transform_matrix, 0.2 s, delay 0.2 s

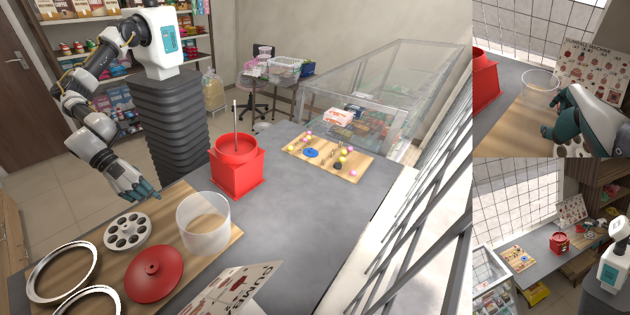R 494 -556 124, 30 35 -89, 94 -29 20, 25, tips 15 19 124, 15 75 125, 6 43 74, -10 40 67, -21 39 59. Base. Camera 943 -788 584, -44 66 -61, 84 54 -3
matrix: 0.189 0.937 0.295 0.494 0.889 -0.291 0.353 -0.556 0.417 0.196 -0.888 0.124; gripper: 0.025; thumb: 0.015 0.019 0.124; index: 0.015 0.075 0.125; middle: 0.006 0.043 0.074; ring: -0.010 0.040 0.067; little: -0.021 0.039 0.059
base: 0.000 0.000 0.000

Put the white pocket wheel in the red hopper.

matrix: 0.473 0.833 0.286 0.466 0.769 -0.549 0.327 -0.620 0.429 0.065 -0.901 0.103; gripper: 0.026; thumb: 0.015 0.018 0.124; index: 0.015 0.076 0.125; middle: 0.006 0.043 0.075; ring: -0.010 0.040 0.066
